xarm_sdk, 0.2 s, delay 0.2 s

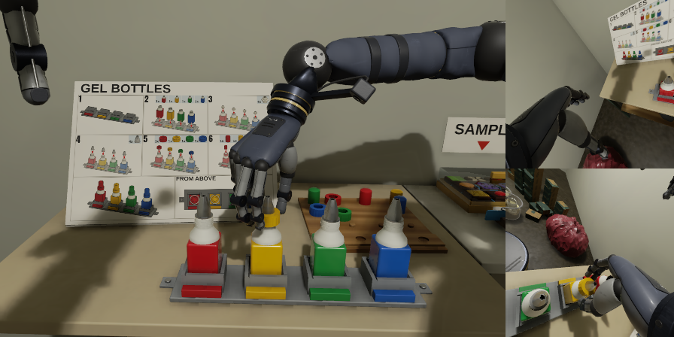R 515 -76 122, -1 -1 -100, 0 100 -1, 43, tips 15 17 124, 24 76 125, 6 76 125, -9 41 66, -21 39 59. L 523 226 323, 0 0 -100, -100 0 0, 96, tips 15 12 123, 21 -106 124, 4 -106 125, -13 -107 122, -28 -104 102. Base. Camera 201 323 351, 62 -72 -31, -75 -66 2
right.set_servo_cartesian([515.3, -76.0, 121.9, -179.7, -0.5, 180.0])
right.set_gripper_position(383)
right.move_thumb(15.0, 17.3, 124.4)
right.move_index(23.9, 75.5, 125.1)
right.move_middle(6.1, 75.6, 125.4)
right.move_ring(-9.5, 40.5, 65.7)
right.move_little(-21.0, 38.9, 59.5)
left.set_servo_cartesian([523.0, 226.4, 323.1, 180.0, 0.0, -90.0])
left.set_gripper_position(850)
left.move_thumb(15.1, 12.0, 123.1)
left.move_index(21.1, -105.7, 124.2)
left.move_middle(4.0, -106.2, 125.3)
left.move_ring(-12.5, -106.9, 121.5)
left.move_little(-28.1, -104.4, 102.2)
base.move(0.0, 0.0, 0.0)

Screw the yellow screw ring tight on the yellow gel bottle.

right.set_servo_cartesian([515.7, -75.5, 122.0, -179.9, -0.1, 226.8])
right.set_gripper_position(380)
right.move_thumb(15.1, 16.6, 124.4)
right.move_index(23.9, 74.8, 125.1)
right.move_ring(-9.5, 40.6, 64.9)
right.move_little(-20.8, 38.9, 59.5)
left.set_servo_cartesian([523.0, 226.6, 323.0, 180.0, 0.0, -90.0])
